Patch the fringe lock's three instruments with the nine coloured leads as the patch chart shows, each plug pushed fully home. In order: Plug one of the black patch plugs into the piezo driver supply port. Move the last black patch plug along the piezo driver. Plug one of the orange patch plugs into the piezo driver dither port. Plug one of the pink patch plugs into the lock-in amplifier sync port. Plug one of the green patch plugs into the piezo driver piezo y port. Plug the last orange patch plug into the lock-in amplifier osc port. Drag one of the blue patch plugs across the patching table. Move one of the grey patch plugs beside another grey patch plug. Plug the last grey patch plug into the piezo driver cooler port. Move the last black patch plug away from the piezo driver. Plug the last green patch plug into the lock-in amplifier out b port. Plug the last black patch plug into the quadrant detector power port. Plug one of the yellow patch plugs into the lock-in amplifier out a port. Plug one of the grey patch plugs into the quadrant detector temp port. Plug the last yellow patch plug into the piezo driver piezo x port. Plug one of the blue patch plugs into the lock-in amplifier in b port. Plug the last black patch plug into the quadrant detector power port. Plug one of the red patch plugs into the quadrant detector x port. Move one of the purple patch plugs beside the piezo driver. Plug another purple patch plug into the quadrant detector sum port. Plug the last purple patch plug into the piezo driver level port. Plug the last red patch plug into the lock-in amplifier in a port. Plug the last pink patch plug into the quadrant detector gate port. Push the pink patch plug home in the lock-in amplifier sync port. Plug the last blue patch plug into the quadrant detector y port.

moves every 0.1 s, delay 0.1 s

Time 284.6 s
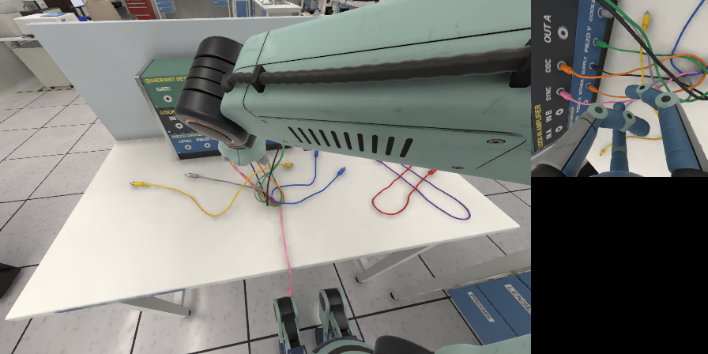C549 R485575329506583555481555419027t500529608i515509646m485508647e552509250 E491549

R473527479492520498500
R480520485495515498500
R489511492498508499500
hold
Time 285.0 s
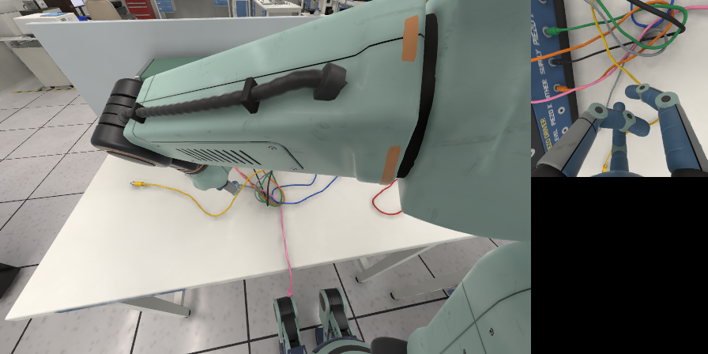C549 R476586320521587544461549422027t500529608i515509646m485508647e539511257 E491549

hold
hold
R506509504499503500500
R512519507499507500500
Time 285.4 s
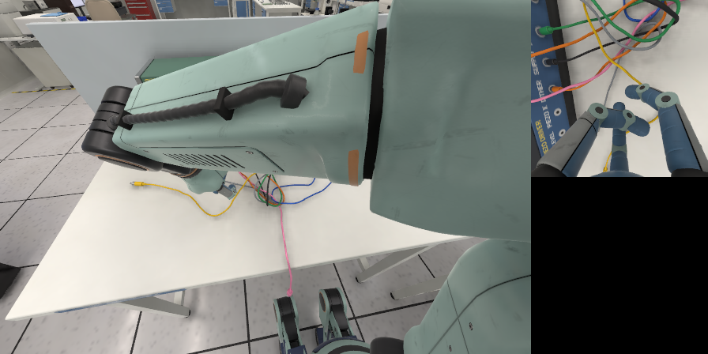C549 R475586320522588543460548422027t500529608i515509646m485508647e538512257 E491549

R514524509499508500500
R512525508499506500500
R508524505500504500500
R503521502
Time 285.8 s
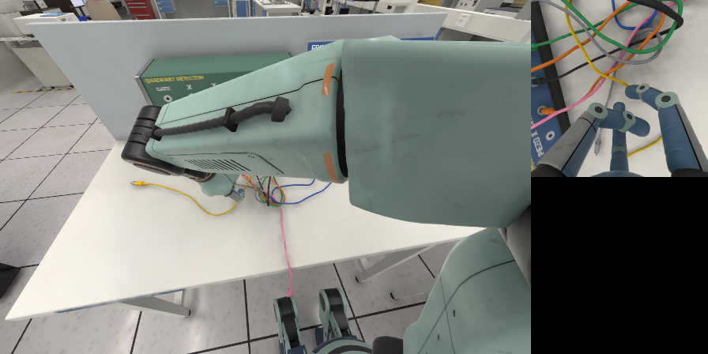C549 R481597324526588539452547426027t500529608i515509646m485508647e536513259 E491549

R501512501
hold
Rm500502500
Rm500503500
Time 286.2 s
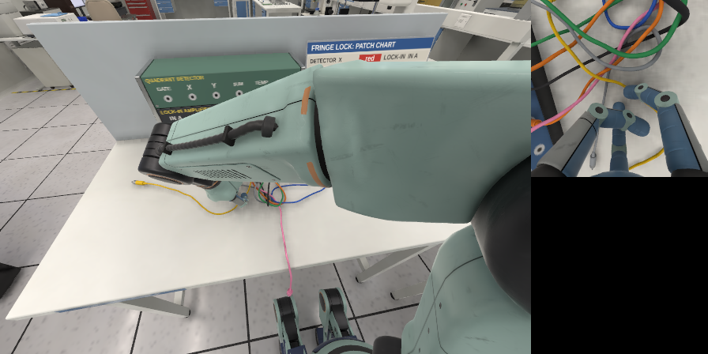C549 R481600324526588539452548427025t500529608i514506645m485508646e536513260 E491549

Rm500504500
Ri485494493m500502500
Rm515492492
Ri486493493
R500501500i492495495
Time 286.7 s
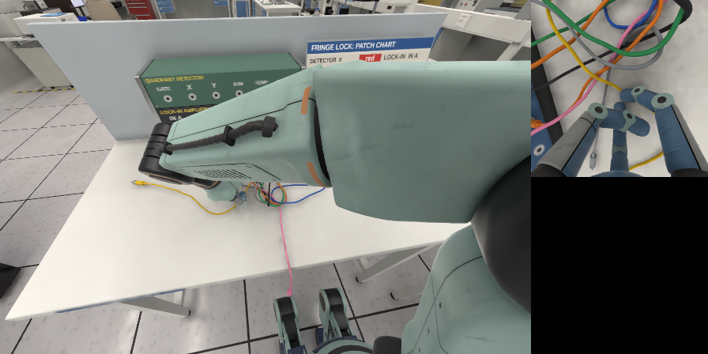C549 R482601324526588539452547427013t500529608i503502640m491506643e536513260 E491549

hold
R500500500i493499497
hold
hold
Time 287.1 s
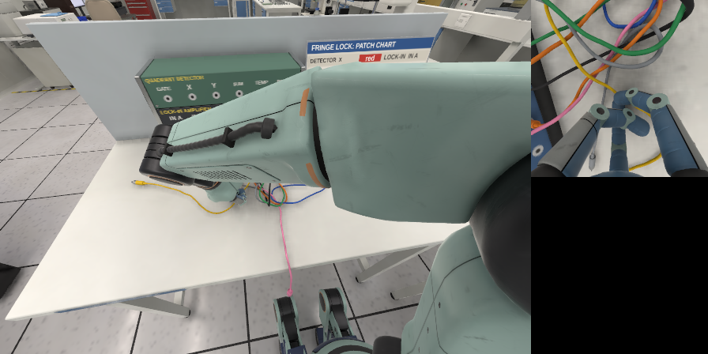C549 R482601324526588540452548427011t500529608i503498640m492503642e536513260 E491549

hold
hold
hold
Ri512510507m494505504
Rm493506504
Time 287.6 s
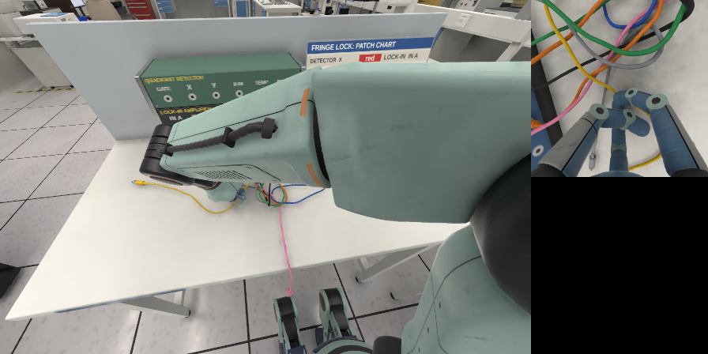C549 R482601324526588540452548427012t500529608i504499641m492503643e536513260 E491549

hold
hold
Rm495504502
Rm493505503
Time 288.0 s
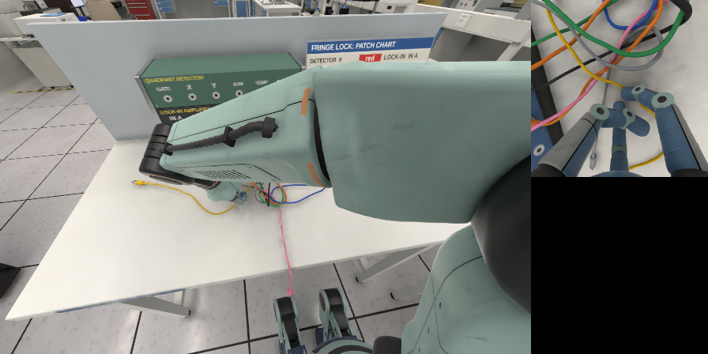C549 R482601324526588540452548427021t500529608i511505644m487507646e536513260 E491549

Ri504504502m492507503
Rm491508504
Rm491509504
hold
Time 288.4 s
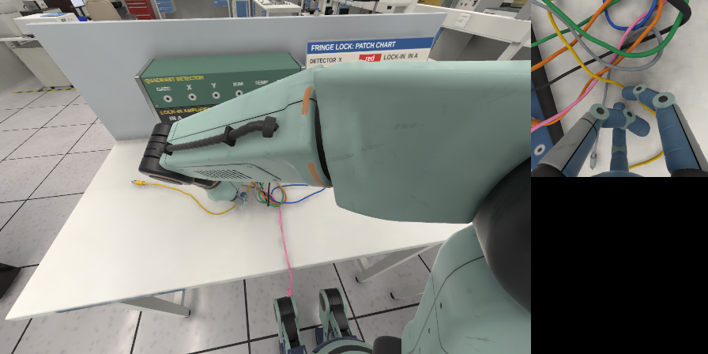C549 R482600324526588540452548427024t500529608i512506645m485508646e536513260 E491549

Rm492509504
Rm493509504
Rm494509504
R499497499m495509504
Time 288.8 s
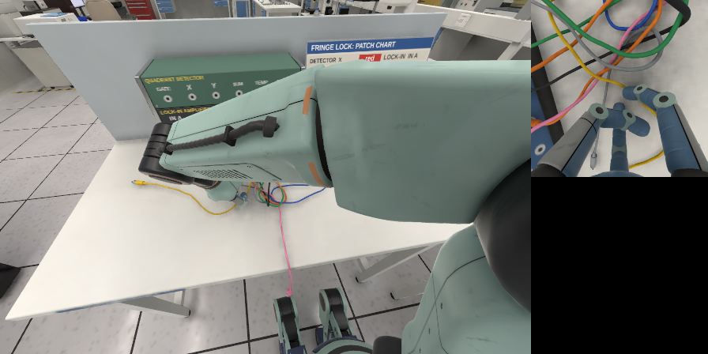C549 R482600324526588540452548427025t500529608i513506645m484509647e536513260 E491549

R498484498m496509504
R497472497499504502500m498505502
R497465496499512506500m503496498
R495470497499521509500m504493497
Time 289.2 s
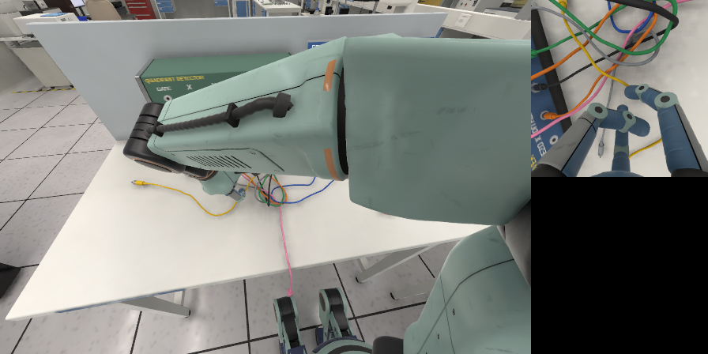C549 R481590323526589537444545430031t500529608i515508646m481516650e538512258 E491549

R493484498498529512500m504493497
R493496498497535513500
R494500498497537513500
R494501498497538513500
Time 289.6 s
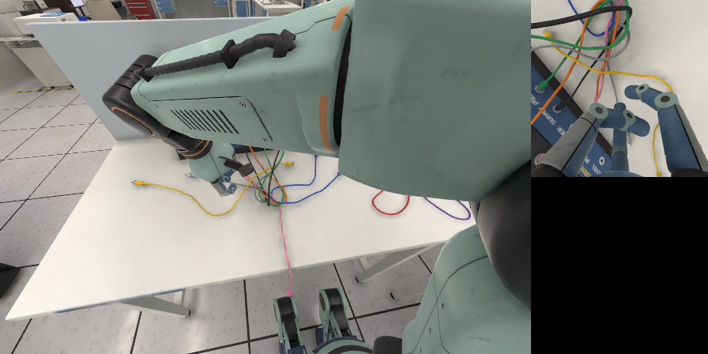C549 R478586321523595522411530466027t500529608i515508646m485509647e535513260 E491549

R494501499497539512500
R494502499496538510500
R494502498496538509500
R494501498496538508500
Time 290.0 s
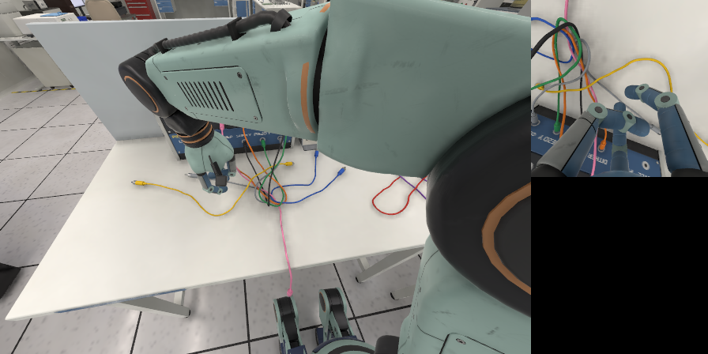C549 R474587320515599504405513528027t500529608i515508646m485509647e533515263 E491549

R494501498495539507500
R494502498494539506500
R494501498493539506500
R495501498493538505500
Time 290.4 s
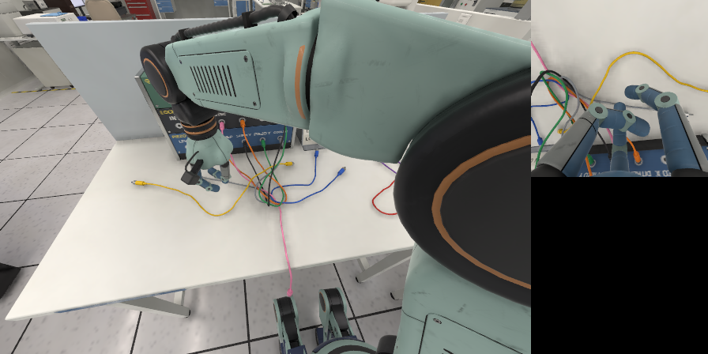C549 R472587319505599491429510570027t500529608i515508646m485509647e533516266 E491549

R495502498492539504500
R494502498491538503500
R494502498490538502500
R494501498490538501500
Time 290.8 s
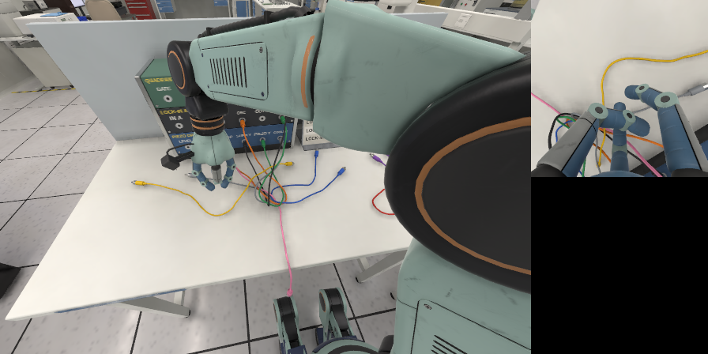C549 R469588317492597478479520596026t500529608i515508646m485509647e533517268 E491549

R495501498489538501500
R495502498488538501500
R495502498486537500500
R494506497486536500500
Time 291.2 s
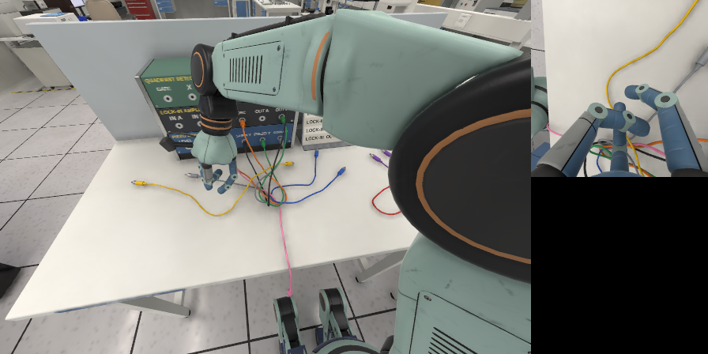C549 R466588316477593470533536587027t500529608i515508646m485509647e535517269 E491549

R494514497486534499500
R496521498488527499500
R498525499493514500500
R500522500
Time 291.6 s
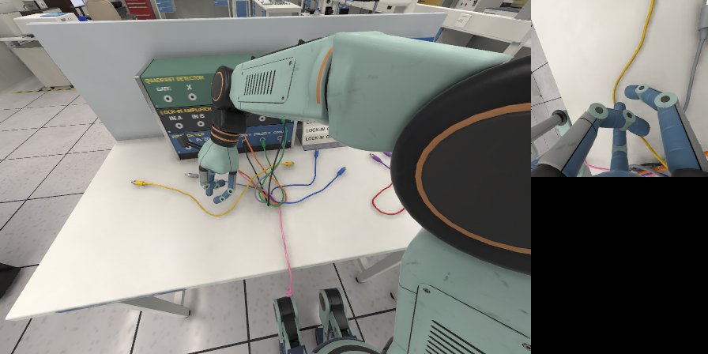C549 R464596315466587466562548561027t500529608i515508646m485509647e535517270 E491549

R500511500
R500502500501500500500
hold
hold
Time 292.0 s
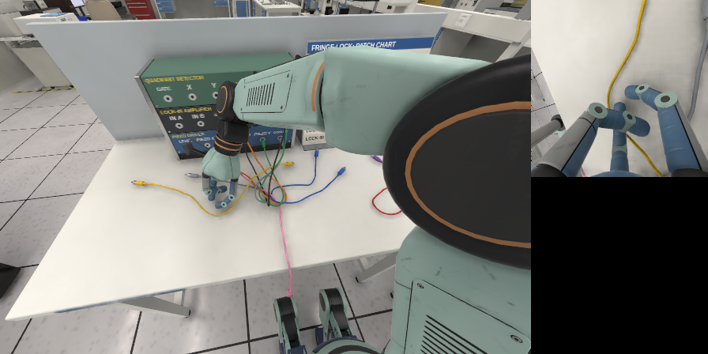C549 R464599315466588466563548561027t500529608i515508646m485509647e535517270 E491549

R500503500
R500505500
hold
hold
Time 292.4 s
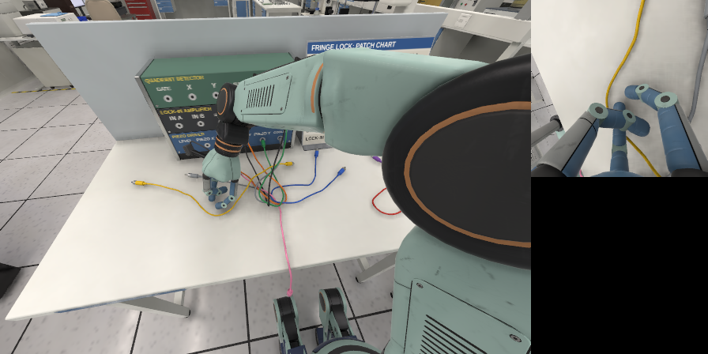C549 R464600315466588466563548561026t500529608i515508646m485508647e535517270 E491549

Rm500501500
hold
Rm500502500
R499501500m499502500
R499502500m499503500
hold
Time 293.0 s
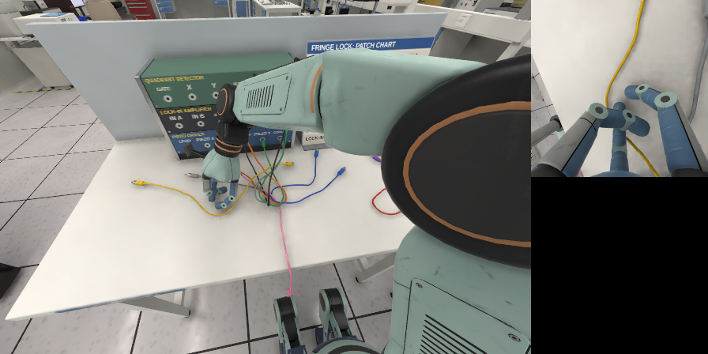C549 R464600315466588466563548561026t500529608i514508646m485508646e535518271 E491549

Ri501501501m499503501
Ri502502501m499504502
Ri503502502m499504503
R499502499i503503502
R494502494i503503502m499504503
R488502489
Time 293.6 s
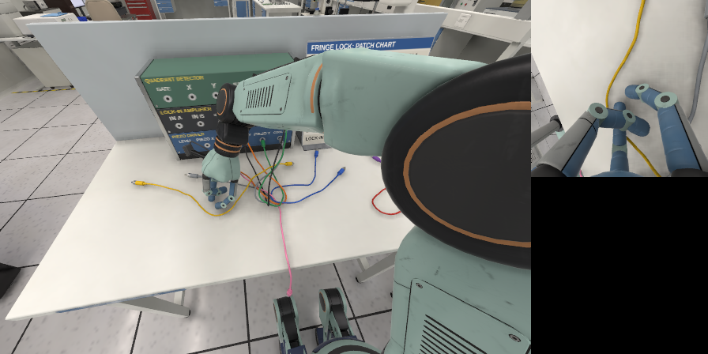C549 R463600314466588466563548561026t500529608i515509647m486509647e535517270 E491549

R486502486500501500500
R485502485
R485502485500500500500
R484503486
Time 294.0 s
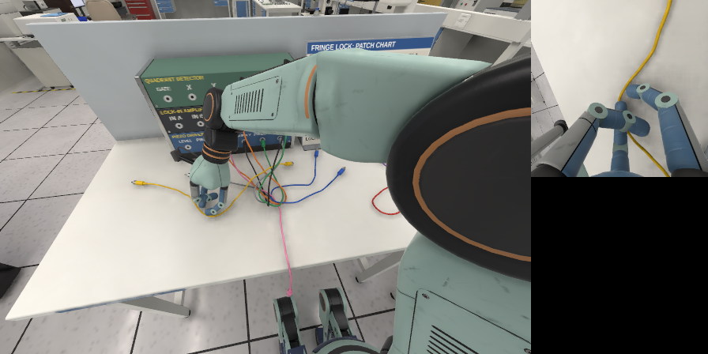C549 R457600308466588467563548561027t500529608i516510648m487510647e534517268 E491549

R484503486
R484502485
R485502485
R485502485
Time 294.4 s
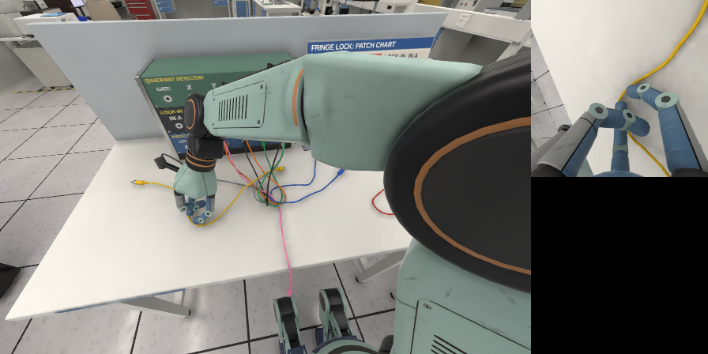C549 R450600302466588467563547561027t500529608i516510648m487510648e532517267 E491549

R484502485i498497498m496497498
R484502485i497496497m494496498
R485502485i496495496m491496498
R485500486i499499499m497499499
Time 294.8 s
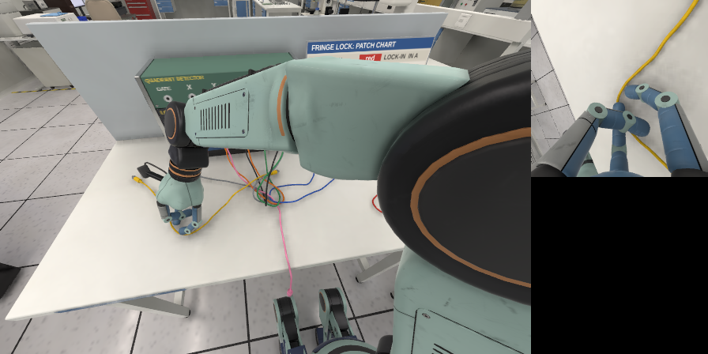C549 R444600296466588467563547561026t500529608i514507645m482507646e531517266 E491549

R500500500500500500500i501501501m502502501
Ri502502502
Ri501502502m504502501
Rm502502501
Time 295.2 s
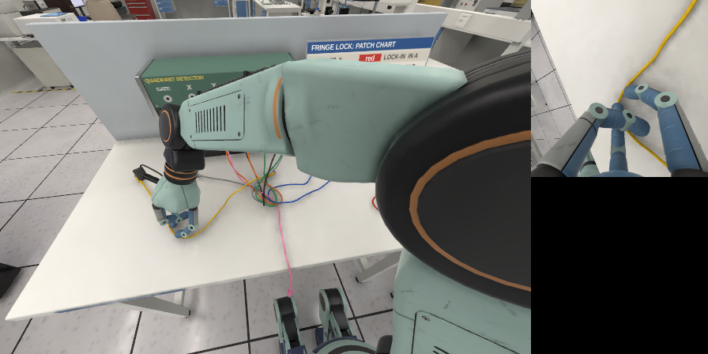C549 R444600296466588467563547561026t500529608i515508646m484506646e530517266 E491549

hold
hold
R498501499
R488501491
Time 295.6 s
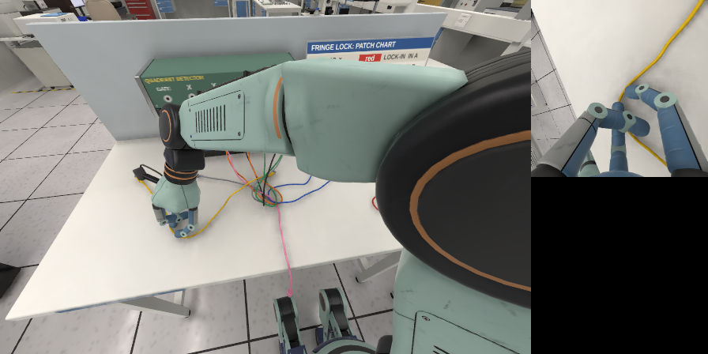C549 R444600296466588467563547561026t500529608i515508647m485507646e530517266 E491549

R479502484500500501500
R477502483
R480502486
R481502488
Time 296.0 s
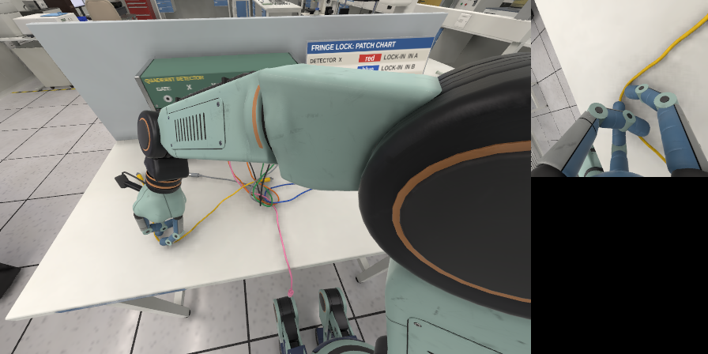C549 R435600290466588467563548561025t500529608i514508647m487507646e527518266 E491549

R482501489i501501500
R482502489i502501500
R482502488
R482501488500500500500
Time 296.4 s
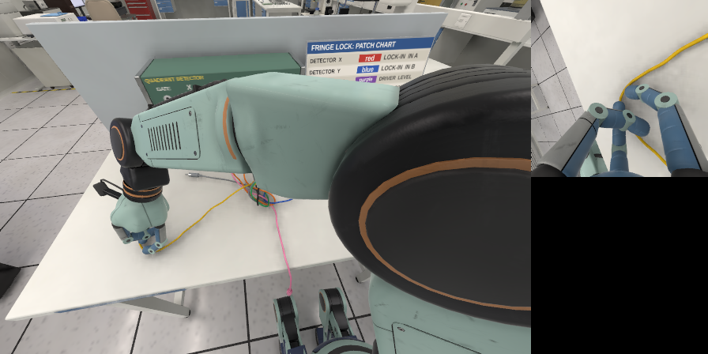C549 R428600285466588467563548561025t500529608i515509646m487507646e522519266 E491549

R481502489
R482502489i500500501
R481502488i499500500
R481502488
